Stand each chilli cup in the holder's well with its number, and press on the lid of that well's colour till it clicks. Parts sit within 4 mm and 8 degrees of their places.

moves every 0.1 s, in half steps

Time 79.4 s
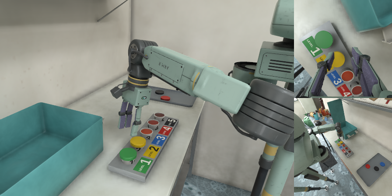C522 R493588407483598497440492580044e557538336

R499500612504514528500
R501500610505514527500
R502500612508514528503
R501500610511514526500
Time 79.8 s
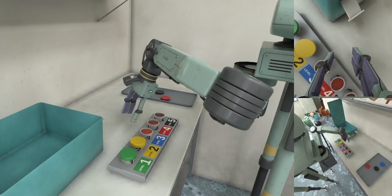C522 R493588428465594502450480584045e545535344

R501500610513514525500
R502498609515514524500
R505498613515514524503
R504500608516514521500
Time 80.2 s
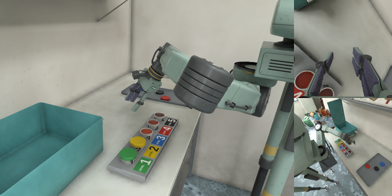C522 R494587456447583516467462586050e532532356

R504500608514514515500
R505500610511514507500
R506500612508514502503
R509500608501514494500
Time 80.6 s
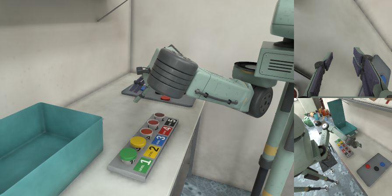C522 R495588480444578529478453586053e518532373

R510500610497514488500
R510502607492512484500
R511502609488512484503
R512500610485512483500
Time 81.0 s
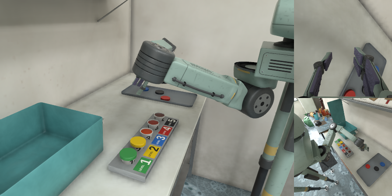C522 R498588504456585528482461590056e509532398

R514500609482514483500
R512500606483514485500
R513500607483512487503
R515502606481512488500
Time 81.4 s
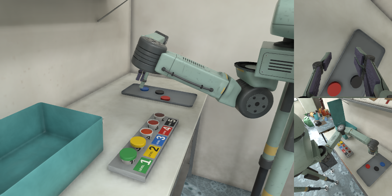C522 R501588528469593519487476596059e507532427

R516502608481512488500
R516500608481512488500
R514504605479512489503
R513524593480512491500
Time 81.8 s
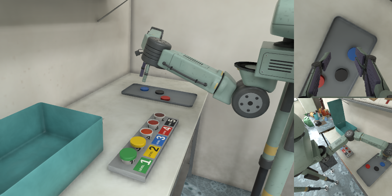C522 R504588552480598506494493600062e516536458

R512548575484510493500
R505560546492506498500
R500560519
R497538502
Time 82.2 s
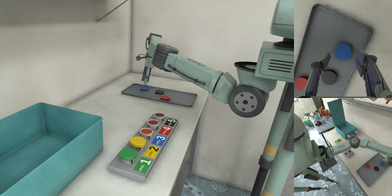C522 R506600563483599499499501600062e524544474

R499514498
hold
hold
hold
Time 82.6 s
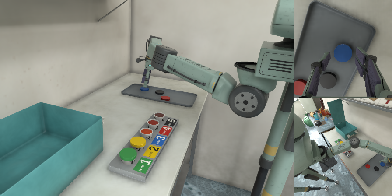C522 R506601563483598500499500600062e524545473

hold
R498516501
R498530501
R500530500
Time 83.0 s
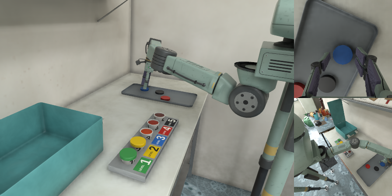C522 R506605563483598500499500600062e523546473

R499520498
R499510498
R500504500
hold
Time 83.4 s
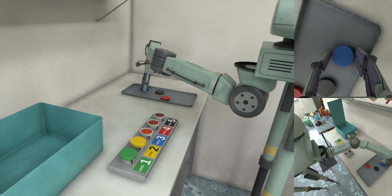C522 R506608563483598500499500600062e523547473

R502500499500500500488
hold
R500500500
hold
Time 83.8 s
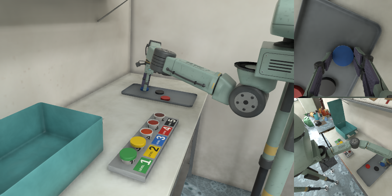C522 R506608563483598500499500600053e523547473

hold
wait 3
R500470500
R500440496
R500426477
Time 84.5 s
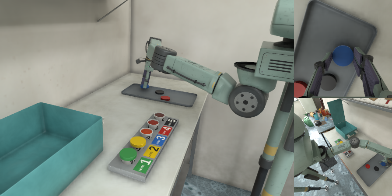C522 R506601562483598500499500600052e523544472

R501434452
R502460423
R501486400499502498500
R500500391
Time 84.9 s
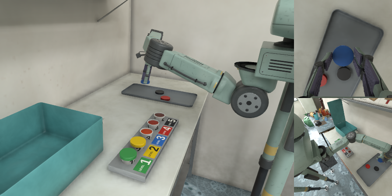C522 R506592550482598500499500600052e515537457

R501502393
R501502393499502498500
R502502390e475494396
R501500393e481498398
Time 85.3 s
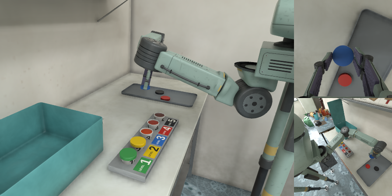C522 R507592523482598501501499600052e508534433

R501500393
R503502392499502498500
R502502390
R501500393497502499500
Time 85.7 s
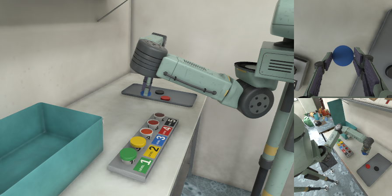C522 R507592500482598501502499600052e507533410

R500500391
R503502392499502498500
R501502393
R501500393e536518392
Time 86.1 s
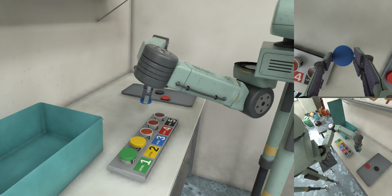C522 R508592476482598501504499600052e512533385

R502500390497502499500
R501502393
R501500393499502498500
R502500395
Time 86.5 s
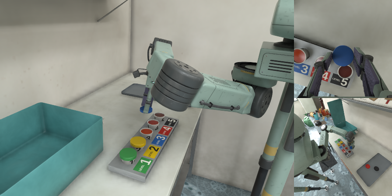C522 R508592456482598501505500600052e524538362

R502500395
R500502391
R502504397500502500500
R501512419e569542445
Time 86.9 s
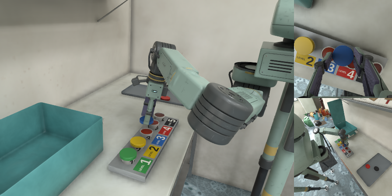C522 R508592429483598502506499600052e543545342

R501522445e545536467
R500518474497500499500e521516484
Re505500497
R500500500
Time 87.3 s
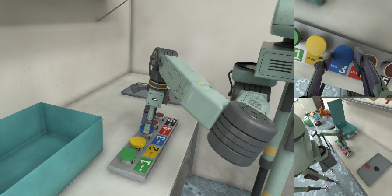C522 R509595422483598501506500600052e550550337

hold
hold
R500502500
R500506500
R500510500
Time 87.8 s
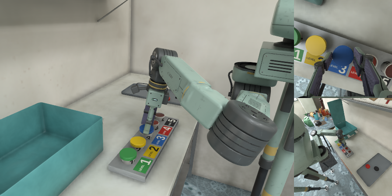C522 R509596422483598501506500600052e549550337

R500510500
R500512500
R500510500
R500506500
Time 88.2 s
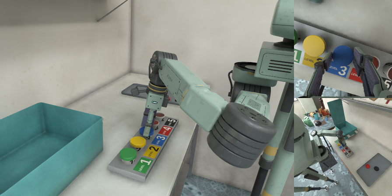C522 R509598422483598501506500600052e549551337

hold
hold
R500504500500500500506
hold
hold
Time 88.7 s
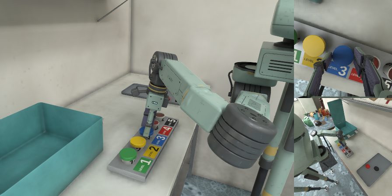C522 R509598422482598501506500600057e550551337

hold
R498494501500500496500
R496482500500500488500
R497478499500500481500
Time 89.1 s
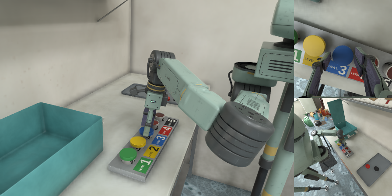C522 R508598422485599501506500600059e548550338

R500484500498500475500
R501494502499500479500
R500498500498500489500
hold
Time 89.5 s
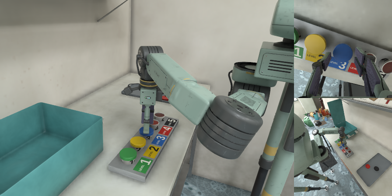C522 R508595422500600500506500600059e544549341

hold
R500500500501500502481
hold
R500500500500500500500
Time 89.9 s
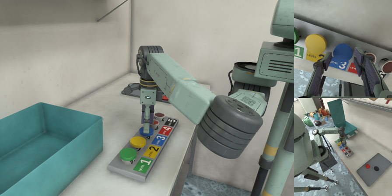C522 R508595422500600500506500600052e545549341

hold
hold
hold
R500506500
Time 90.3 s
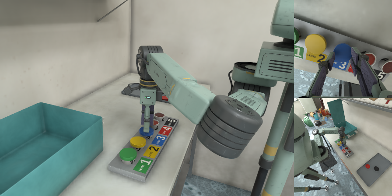C522 R508595422500600500506500600040e544549341

R500514500
R500518500
R500520500
R500522500
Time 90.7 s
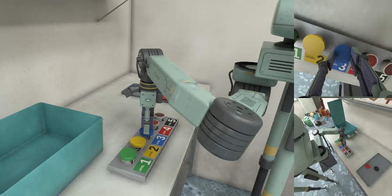C522 R508597422500600500506500600040e544550340

R500528500
R500532500
hold
hold
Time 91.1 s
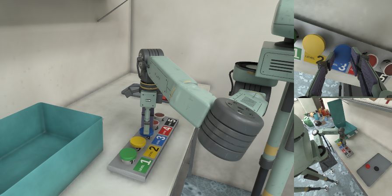C522 R508597422499600500506500600041e545550340

R498500501
R497470507500500500500e500468507
R494450532501494509500e488446519
R492452562503488520504
